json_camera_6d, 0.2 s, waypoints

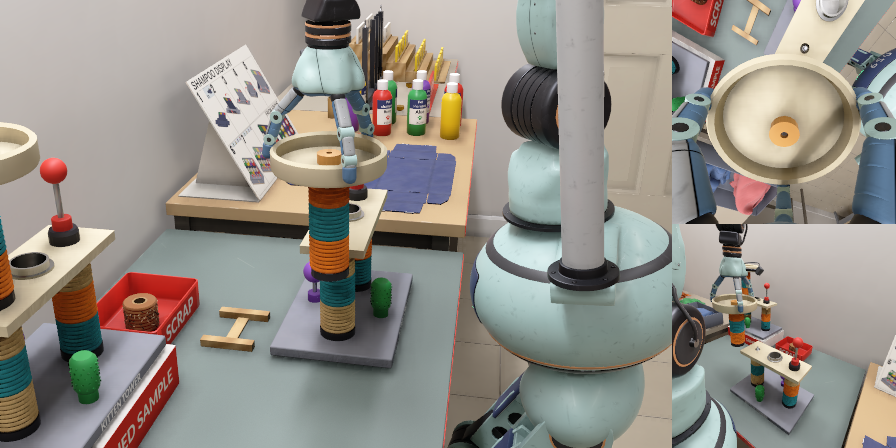R -10 -95 1055, 0 91 40, 98 7 -18, 142, tips 0 -84 144, 72 41 144, -73 41 144. Base. Camera 706, 0 -92 -40
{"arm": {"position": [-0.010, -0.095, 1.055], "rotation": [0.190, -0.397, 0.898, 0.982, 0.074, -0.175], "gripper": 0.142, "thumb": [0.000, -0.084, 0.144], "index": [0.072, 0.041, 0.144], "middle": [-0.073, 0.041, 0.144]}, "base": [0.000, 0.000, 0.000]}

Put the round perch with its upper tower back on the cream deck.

{"arm": {"position": [-0.007, -0.141, 1.076], "rotation": [0.191, -0.395, 0.899, 0.982, 0.064, -0.180], "gripper": 0.137, "thumb": [0.000, -0.030, 0.147], "index": [0.001, 0.001, 0.138], "middle": [0.000, 0.000, 0.138]}, "base": [0.000, 0.000, 0.000]}
